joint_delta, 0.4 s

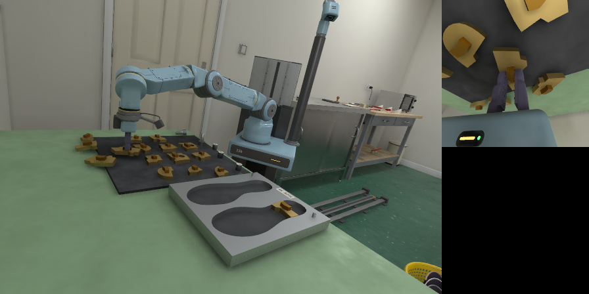R joints 28 72 16 29 -44 97 2, 717 -300 45, 0 0 -100, 79 62 0, 13. Torso joints 402. Camera 1356 172 336, -92 -25 -31, -31 94 17

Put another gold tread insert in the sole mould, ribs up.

R474433574620457453390487
